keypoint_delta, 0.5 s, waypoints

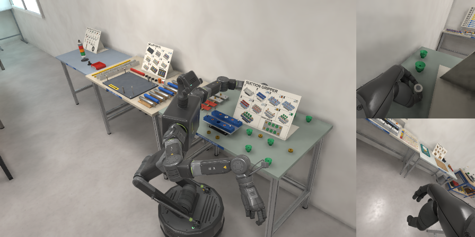R 210 993 739, 0 100 0, 31 0 -95, 46, tips 15 16 124, 23 77 125, 6 78 126, -10 40 66, -22 39 60. L 622 1194 1747, -4 74 -67, -100 0 6, 11, tips 15 -28 124, 15 -64 125, 7 -44 65, -10 -40 58, -21 -40 53. Base. Camera 2066, -6 55 83, 99 11 0

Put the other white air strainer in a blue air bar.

R500500500498500505501500496t500500500r500500499l500500500 L466446538512500498490500500t501490497i501510497m500499497r499499499l500499499
